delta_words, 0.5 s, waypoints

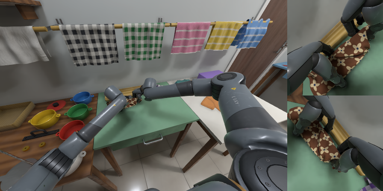R -49 519 555, -3 100 0, -68 -2 73, 0, tips 17 42 122, 25 58 124, 6 55 123, -14 43 56. L -167 521 518, -1 100 1, 15 1 -99, 86, tips 17 5 124, 28 -96 125, 6 -100 125, -13 -41 66. Base. Head -17 40. Camera 1319, 0 64 77, 100 0 0

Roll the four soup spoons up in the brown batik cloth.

R right 0t502520491i499487495m500490495r500500500 L down 3 near 1 close 15t500492501i499506500m500505500r500500495 B500500500
